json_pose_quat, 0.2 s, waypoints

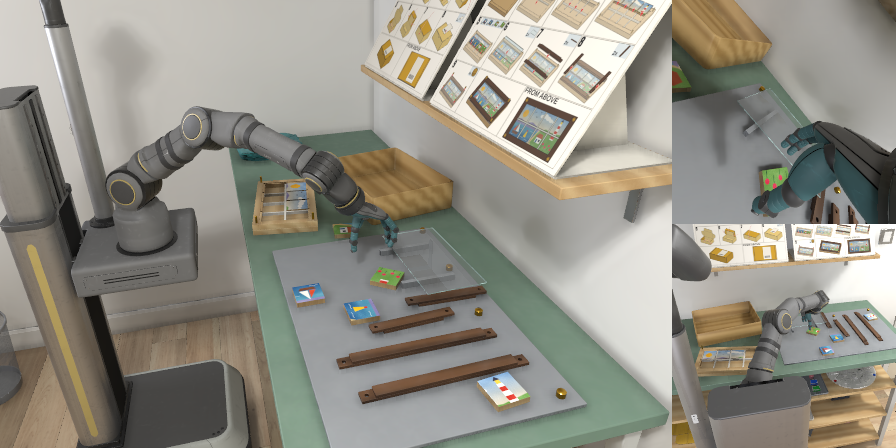R 563 -310 79, 0 0 -100, 99 11 0, 68, tips 13 -1 105, 18 80 106, 3 79 106. Base. Camera 276 -1254 631, 19 87 -45, 97 -23 -3
{"arm": {"position": [0.563, -0.310, 0.079], "rotation": [0.001, -0.668, -0.744, 0.000], "gripper": 0.068, "thumb": [0.013, -0.001, 0.105], "index": [0.018, 0.080, 0.106], "middle": [0.003, 0.079, 0.106]}, "base": [0.000, 0.000, 0.000]}

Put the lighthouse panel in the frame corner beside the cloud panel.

{"arm": {"position": [0.563, -0.309, 0.079], "rotation": [0.001, -0.667, -0.745, 0.000], "thumb": [0.013, 0.000, 0.105], "index": [0.018, 0.079, 0.106]}, "base": [0.004, -0.019, 0.000]}
